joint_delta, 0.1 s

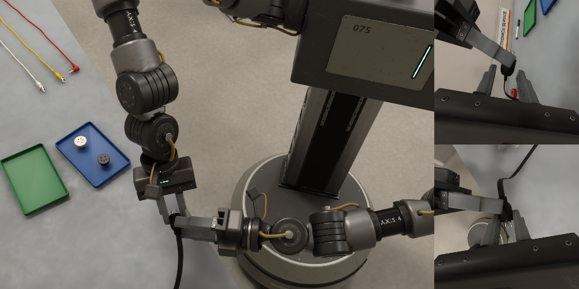R joints -43 129 29 116 -35 10 126, 523 -349 159, 29 27 -92, 41 -90 -13, 24. L joints 71 -10 -93 63 -4 11 -18, 543 -327 156, 7 -99 -15, -2 15 -99, 38. Torso joints 726. Camera 970 -211 1095, -56 -8 -82, -22 97 5

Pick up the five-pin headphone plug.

R500500500500500500500476 L496486500478504509496500
